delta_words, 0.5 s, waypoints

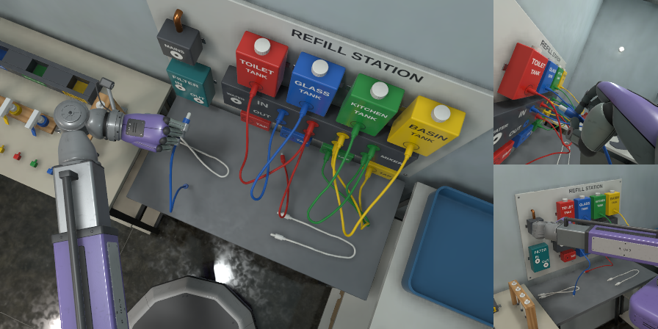R -140 859 306, 67 73 13, 73 -62 -31, 0, tips 18 36 105, 19 58 104, 7 32 70, -8 28 64, -17 31 56. Base. Camera 2017, -1 97 25, 100 1 0

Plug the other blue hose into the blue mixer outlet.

R right 26 down 190 near 40 tipnear 2 tipright 5t504526472i505478484m500500501r500500499l500500501 B500500500
